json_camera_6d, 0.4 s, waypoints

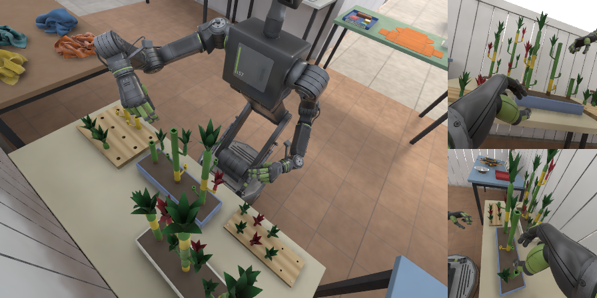R -238 -121 727, 23 52 82, 29 77 -57, 37, tips 15 21 125, 24 73 126, 7 73 125, -10 41 66, -22 39 60. L 121 96 959, -97 10 21, 17 -27 95, 28, tips 14 -25 125, 24 -68 125, 6 -69 125, -10 -41 66, -21 -40 59. Base. Camera 872, 13 -60 -79
{"right": {"position": [-0.238, -0.121, 0.727], "rotation": [0.929, -0.368, -0.033, 0.286, 0.772, -0.568], "gripper": 0.037, "thumb": [0.015, 0.021, 0.125], "index": [0.024, 0.073, 0.126], "middle": [0.007, 0.073, 0.125], "ring": [-0.010, 0.041, 0.066], "little": [-0.022, 0.039, 0.060]}, "left": {"position": [0.121, 0.096, 0.959], "rotation": [-0.151, -0.957, -0.247, 0.171, -0.272, 0.947], "gripper": 0.028, "thumb": [0.014, -0.025, 0.125], "index": [0.024, -0.068, 0.125], "middle": [0.006, -0.069, 0.125], "ring": [-0.010, -0.041, 0.066], "little": [-0.021, -0.040, 0.059]}, "base": [0.000, 0.000, 0.000]}

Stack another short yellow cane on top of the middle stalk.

{"right": {"position": [-0.329, -0.169, 0.856], "rotation": [0.839, -0.476, 0.265, 0.543, 0.700, -0.464], "gripper": 0.037, "thumb": [0.015, 0.021, 0.125], "index": [0.024, 0.074, 0.126], "middle": [0.007, 0.073, 0.125], "ring": [-0.010, 0.041, 0.066], "little": [-0.021, 0.039, 0.060]}, "left": {"position": [0.121, 0.096, 0.959], "rotation": [-0.151, -0.957, -0.248, 0.171, -0.272, 0.947], "gripper": 0.028, "thumb": [0.015, -0.025, 0.124], "index": [0.024, -0.068, 0.125], "middle": [0.006, -0.069, 0.125], "ring": [-0.010, -0.041, 0.066], "little": [-0.021, -0.039, 0.059]}, "base": [0.000, 0.000, 0.000]}
